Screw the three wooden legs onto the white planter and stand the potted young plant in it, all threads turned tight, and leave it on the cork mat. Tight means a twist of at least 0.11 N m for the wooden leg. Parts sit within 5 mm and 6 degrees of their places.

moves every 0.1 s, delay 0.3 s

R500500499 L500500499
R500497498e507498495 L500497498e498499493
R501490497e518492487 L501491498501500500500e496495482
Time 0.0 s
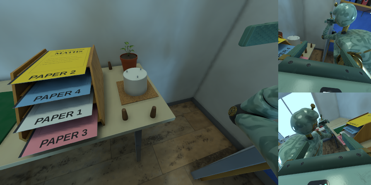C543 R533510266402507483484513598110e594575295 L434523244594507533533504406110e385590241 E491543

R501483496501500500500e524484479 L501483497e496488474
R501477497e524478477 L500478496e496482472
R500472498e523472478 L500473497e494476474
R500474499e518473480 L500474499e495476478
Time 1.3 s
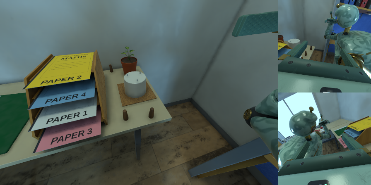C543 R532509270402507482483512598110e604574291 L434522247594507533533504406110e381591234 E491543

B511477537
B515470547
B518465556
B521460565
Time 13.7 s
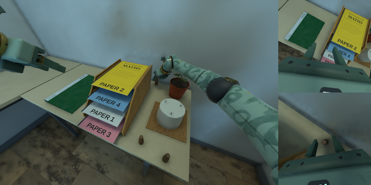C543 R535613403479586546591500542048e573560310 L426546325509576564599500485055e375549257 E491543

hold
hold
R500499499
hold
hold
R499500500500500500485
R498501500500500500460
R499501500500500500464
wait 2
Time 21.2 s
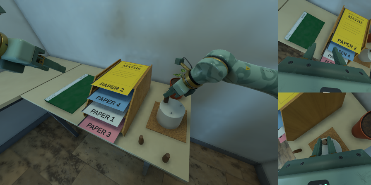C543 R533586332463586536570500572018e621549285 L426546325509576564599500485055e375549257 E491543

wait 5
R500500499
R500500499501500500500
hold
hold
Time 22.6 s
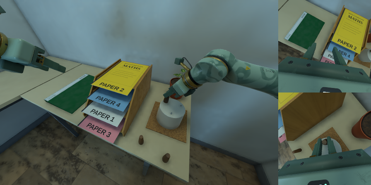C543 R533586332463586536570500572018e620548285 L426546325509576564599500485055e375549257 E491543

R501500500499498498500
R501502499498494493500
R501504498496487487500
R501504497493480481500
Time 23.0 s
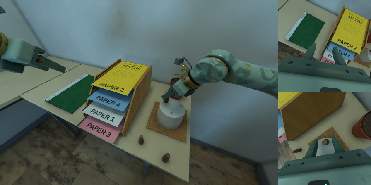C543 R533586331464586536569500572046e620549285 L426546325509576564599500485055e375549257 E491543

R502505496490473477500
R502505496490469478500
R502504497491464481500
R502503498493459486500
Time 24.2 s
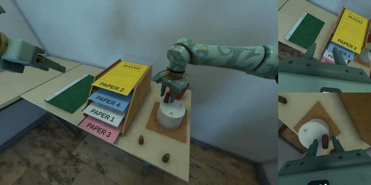C543 R535591330500600500426500567046e602534300 L426546325509576564599500485055e375549257 E491543

R500501500501458500500
R500500499500470500500
R500500499500482500500
R500500500501492500500
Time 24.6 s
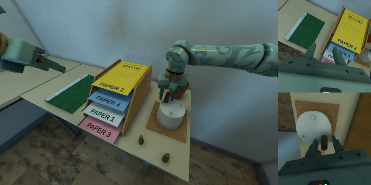C543 R535592330500600500400500499046e601532300 L426546325509576564599500485055e375549257 E491543

hold
hold
R500499500500501500485
hold
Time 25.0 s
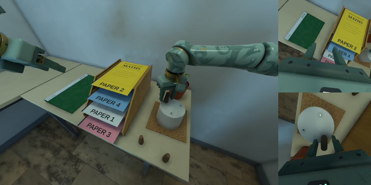C543 R535593330500600500403500475046e601531300 L426546325509576564599500485055e375549257 E491543

R501499500500500500469
hold
R501500500
R500501500500500500500
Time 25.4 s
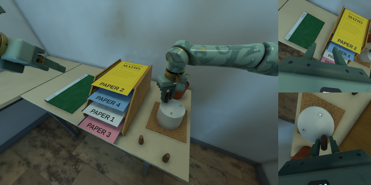C543 R535592330500600500403500476023e601531300 L426546325509576564599500485055e375549257 E491543

R500503499
R500504499
hold
hold
R500505499500504500500
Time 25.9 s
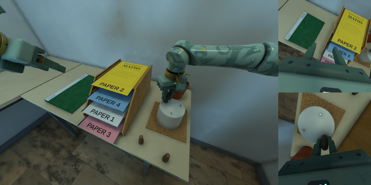C543 R535593331500600500403500476022e601531300 L426546325509576564599500485055e375549257 E491543

R500504499499522500500
R500504499499542500500
R500504499499551500500
R501504499498553500500
R500504499498553500500
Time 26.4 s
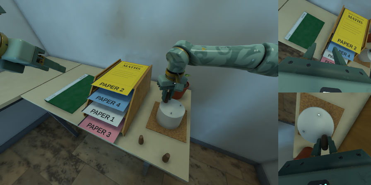C543 R535593331500600500401500489022e601531300 L426546325509576564599500485055e375549257 E491543

R500504499498553500500
R500504499499553500500
R501504499499553500500
R501504499498553500500
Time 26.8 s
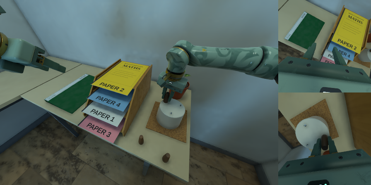C543 R535593331500600501429499570022e601535300 L426546325509576564599500485055e375549257 E491543

R500504499498552500500
R501504499498553499500
R501504499498554500500
R501505499498553500500
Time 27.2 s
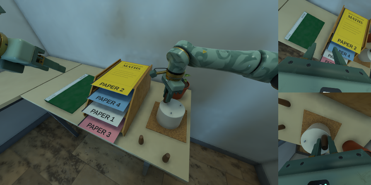C543 R535593331499600501491499600022e602538301 L426546325509576564599500485055e375549257 E491543

R501505499498553500500
R501505500498554500500
R501504500498553501500
R501504500498553501500
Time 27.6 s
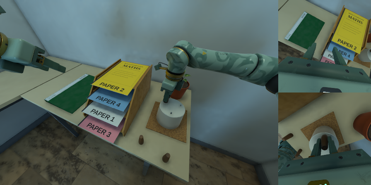C543 R535593331500600502564499577022e602541301 L426546325509576564599500485055e375549257 E491543

R501505500498554500500
R501505500499554500500
R501505500499553500500
R502505500499553500500
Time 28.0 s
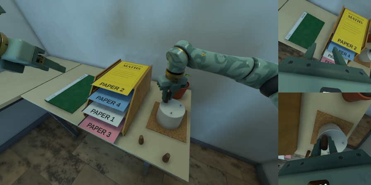C543 R535593331500600500600500508022e601545302 L426546325509576564599500485055e375549257 E491543

R502505500499553500500
R502505500499553500500
R502505500499553499500
R502505500499553499500
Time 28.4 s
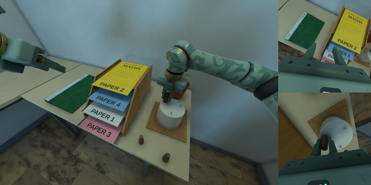C543 R535593331500600500575500434022e601549302 L426546325509576564599500485055e375549257 E491543

R502505499499550499510
R502504499498531500509
R501502500499511500500
R500497499
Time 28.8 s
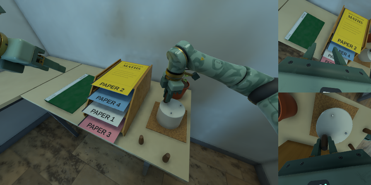C543 R535593331499600501505501400022e600554302 L426546325509576564599500485055e375549257 E491543

R500495499500497500500
R500496499500478500500
R500498499500459500500
R500499500501450500500
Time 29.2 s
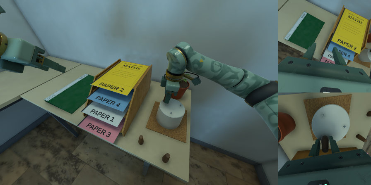C543 R535593331500600500477500403031e599556302 L426546325509576564599500485055e375549257 E491543

R500499500501448501500
R500500499501448501500
R500500499501449500500
R500499500501449500500
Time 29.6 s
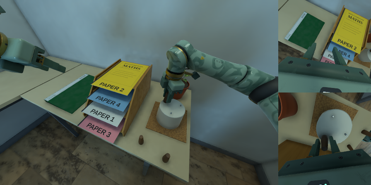C543 R535592331500600500528500404031e600552302 L426546325509576564599500485055e375549257 E491543

R500499500501449500500
R500500499501449500500
R500499499500449500500
R500499500500449501500
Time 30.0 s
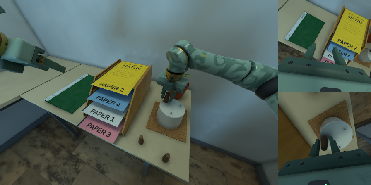C543 R535592331500600500588500452031e601547301 L426546325509576564599500485055e375549257 E491543

R500500500501449501500
R500500499501449501500
R500499499501449500500
R500499499501449500500
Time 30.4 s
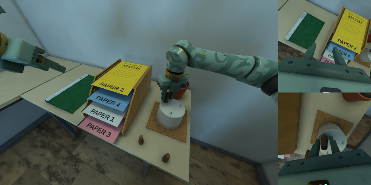C543 R535592331500600500596500528031e601543301 L426546325509576564599500485055e375549257 E491543

R500499500501449500500
R500499500501449501500
R500499499500449501500
R500500499501449500500
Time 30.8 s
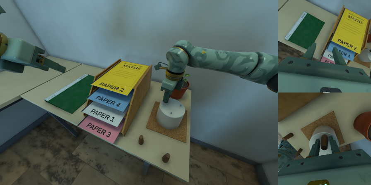C543 R535592330500600500548500588031e602539301 L426546325509576564599500485055e375549257 E491543

R500500499501449500500
R500499500501449500500
R500499500501449500500
R499499500501449500500
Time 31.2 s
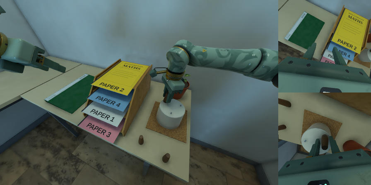C543 R535593330500600500472500596031e602536300 L426546325509576564599500485055e375549257 E491543

R500500499500448500500
R500499499501448500500
R500499499501452501500
R500500500500471500500
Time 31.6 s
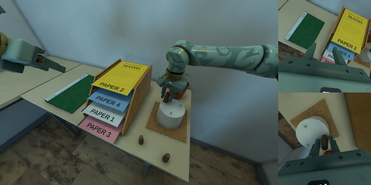C543 R535592331500600500413500549031e601532300 L426546325509576564599500485055e375549257 E491543

hold
R500499499500499500500
hold
R500499499500500500469
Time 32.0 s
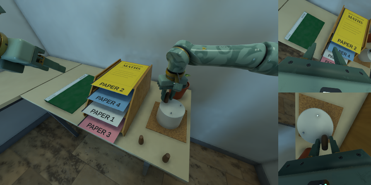C543 R535592331500600500401500486031e601530300 L426546325509576564599500485055e375549257 E491543

hold
hold
R500501499
R500503499
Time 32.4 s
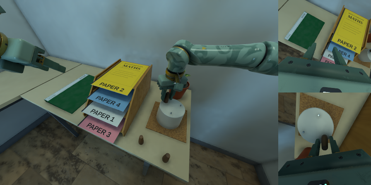C543 R535592331500600500401500485029e601530300 L426546325509576564599500485055e375549257 E491543

R500504499
R500505499
hold
R500504499500504500500
R500504499499522500500
R500504499499542500500
